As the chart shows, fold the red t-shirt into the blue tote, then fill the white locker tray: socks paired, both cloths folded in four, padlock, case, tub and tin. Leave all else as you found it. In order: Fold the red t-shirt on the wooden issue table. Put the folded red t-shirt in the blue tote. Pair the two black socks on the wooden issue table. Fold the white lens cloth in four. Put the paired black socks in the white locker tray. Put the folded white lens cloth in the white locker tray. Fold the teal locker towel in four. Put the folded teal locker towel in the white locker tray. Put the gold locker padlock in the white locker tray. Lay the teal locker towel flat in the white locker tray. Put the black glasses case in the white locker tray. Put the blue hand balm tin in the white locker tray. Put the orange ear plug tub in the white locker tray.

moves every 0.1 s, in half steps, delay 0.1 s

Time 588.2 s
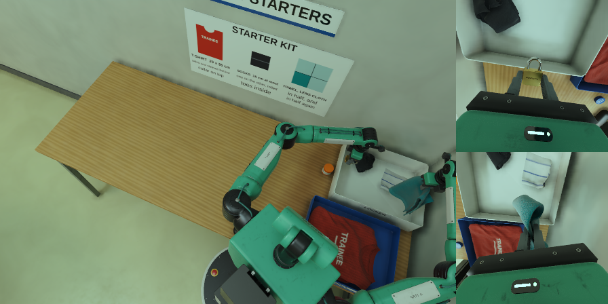C561 R722788362508599507599493488008e693750270 L666826417500600500459500409039e572773418

hold
hold
hold
hold
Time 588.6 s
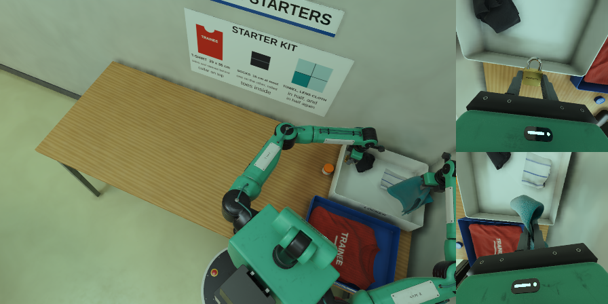C561 R723789362508599507599493488008e692750270 L666826417500600500459500409039e572773418

hold
hold
hold
hold
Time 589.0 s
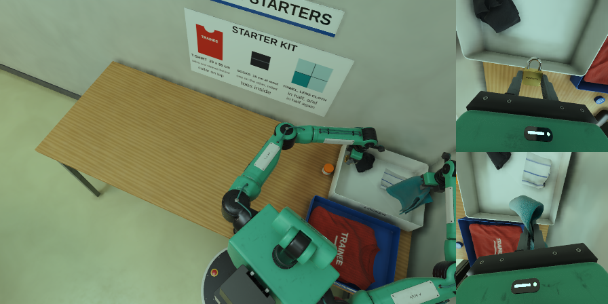C561 R722788362508599507599493488008e692750270 L666826417500600500459500409039e572773418

hold
hold
hold
hold
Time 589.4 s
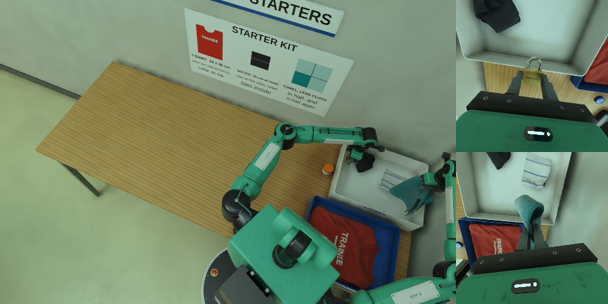C561 R722788362508599507599493488008e692750270 L666826417500600500459500409039e572773418

hold
hold
hold
hold
